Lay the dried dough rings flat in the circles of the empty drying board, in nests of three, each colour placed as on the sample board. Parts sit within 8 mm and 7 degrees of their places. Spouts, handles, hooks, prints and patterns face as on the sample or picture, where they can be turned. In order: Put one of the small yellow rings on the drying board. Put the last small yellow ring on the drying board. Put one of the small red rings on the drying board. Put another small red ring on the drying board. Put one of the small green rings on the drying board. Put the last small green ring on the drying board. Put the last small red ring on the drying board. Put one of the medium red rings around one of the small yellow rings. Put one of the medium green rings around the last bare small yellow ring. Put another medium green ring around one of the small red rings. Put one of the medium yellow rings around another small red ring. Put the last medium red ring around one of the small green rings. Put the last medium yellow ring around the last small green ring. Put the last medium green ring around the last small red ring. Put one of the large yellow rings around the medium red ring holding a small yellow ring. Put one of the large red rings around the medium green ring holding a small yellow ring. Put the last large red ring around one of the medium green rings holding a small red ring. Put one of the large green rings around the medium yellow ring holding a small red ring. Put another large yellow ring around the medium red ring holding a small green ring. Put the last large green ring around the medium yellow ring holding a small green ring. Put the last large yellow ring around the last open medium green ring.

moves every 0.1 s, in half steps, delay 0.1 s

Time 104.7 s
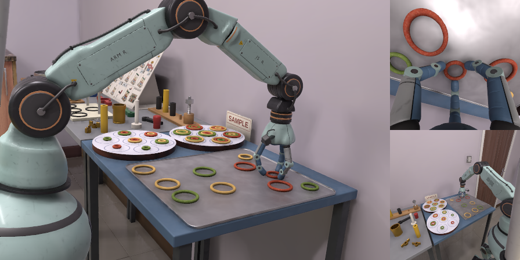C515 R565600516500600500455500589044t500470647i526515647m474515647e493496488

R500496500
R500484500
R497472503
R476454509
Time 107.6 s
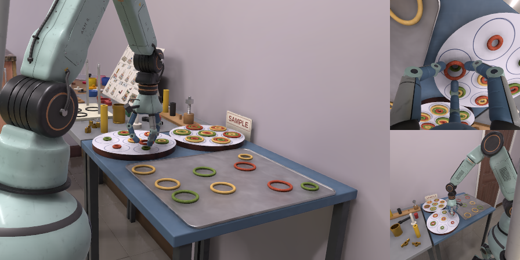C515 R468591551500600500455500589043t500471646i525515646m473514646e446465495

R496518498
R498516499
R500514500
R500510500
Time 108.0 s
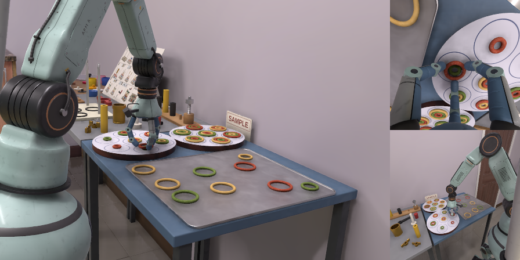C515 R467594551500600500455500589043t500471646i525515646m473514646e447466497

hold
hold
Rm504499499
hold
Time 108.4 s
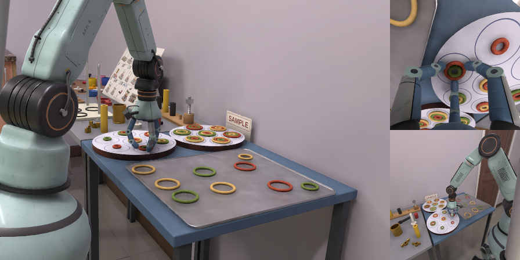C515 R467596551500600500455500589043t500471646i525515646m473514646e447467498

Ri497499499m503499499
Rt500501500i499500500m501499500
R500498500t500499500i501501500m499500500
Rt500496500i503502500m497501500
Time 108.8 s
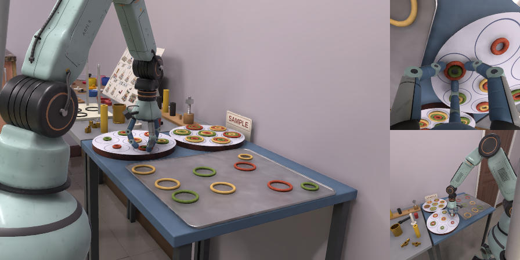C515 R467596551500600500455500589044t500471646i526515646m473515646e447467498

R500498500t500495500i504502500m495502500
R502486501t500495500m497502500
R506474501i503501500
R537466501i502501500
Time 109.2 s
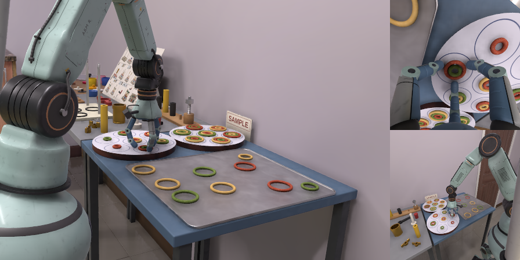C515 R467594551500600500455500589053t500466646i529517646m469517646e447466497

R569468502
R597478503m499501500
R609490504
R612498503
